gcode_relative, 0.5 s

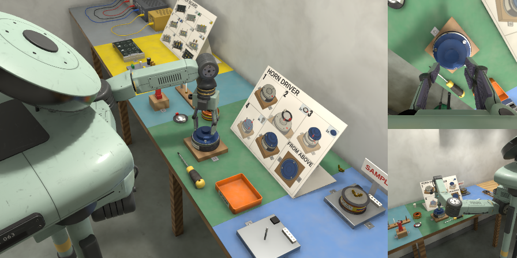R 700 168 120, -1 -1 -100, 52 -86 0, 56. Base. Camera -5 -594 924, 51 60 -62, 76 -65 0

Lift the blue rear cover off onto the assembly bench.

G91 G1 X11.0 Y8.1 Z-17.5 A-0.2 B-0.2 C-3.2 S55.6
